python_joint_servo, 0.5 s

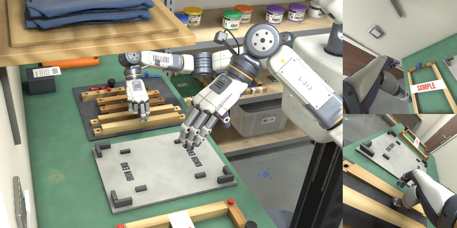R joints 51 43 -27 68 88 -101 -77, 575 -340 64, 0 0 -100, 0 100 0, 38, tips 15 20 124, 23 73 126, 6 73 125, -10 40 66, -21 39 60. L joints 110 41 -71 84 71 -102 50, 611 255 412, 0 0 -100, -97 -23 0, 96, tips 15 12 123, 21 -106 124, 4 -106 125, -13 -107 122, -28 -104 102. Torso joints 629. Base. Camera 948 880 924, -31 -77 -56, -94 35 5
right.servo_j([0.885, 0.746, -0.478, 1.190, 1.535, -1.759, -1.341])
right.gripper.move(0.038)
right.move_thumb(0.015, 0.020, 0.124)
right.move_index(0.023, 0.073, 0.126)
right.move_middle(0.006, 0.073, 0.125)
right.move_ring(-0.010, 0.040, 0.066)
right.move_little(-0.021, 0.039, 0.060)
left.servo_j([1.921, 0.723, -1.237, 1.469, 1.238, -1.774, 0.867])
left.gripper.move(0.096)
left.move_thumb(0.015, 0.012, 0.123)
left.move_index(0.021, -0.106, 0.124)
left.move_middle(0.004, -0.106, 0.125)
left.move_ring(-0.013, -0.107, 0.122)
left.move_little(-0.028, -0.104, 0.102)
torso.move(0.629)
base.move(0.000, 0.000, 0.000)

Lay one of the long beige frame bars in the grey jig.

right.servo_j([0.840, 0.737, -0.480, 1.165, 1.521, -1.716, -1.402])
right.gripper.move(0.030)
right.move_thumb(0.015, 0.024, 0.124)
right.move_index(0.023, 0.071, 0.125)
right.move_middle(0.006, 0.072, 0.125)
